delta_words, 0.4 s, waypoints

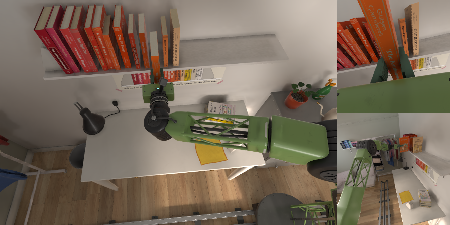R -56 548 511, -9 1 100, 100 -1 9, 25. Base. Camera 2093, -1 87 50, 100 2 0

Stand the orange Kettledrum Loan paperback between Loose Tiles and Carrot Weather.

R left 1 up 13 away 4 tipleft 1 close 10 B500500500
